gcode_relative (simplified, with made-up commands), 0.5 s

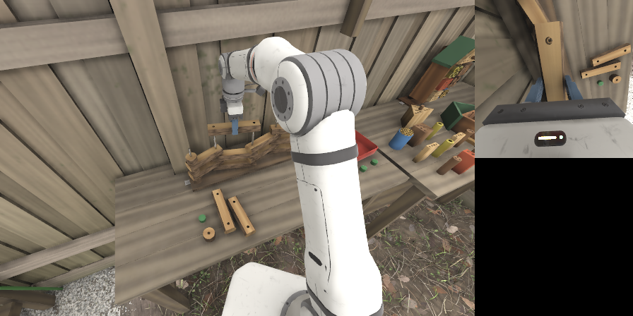R 556 342 239, 0 0 -100, -91 -41 0, 43. Base. Head 16 48. Camera 0 172 713, 64 18 -74, 27 -96 0

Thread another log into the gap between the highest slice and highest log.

G91 G1 X-0.2 Y-0.1 Z-9.4 A0.0 B0.0 C0.0 S30.8
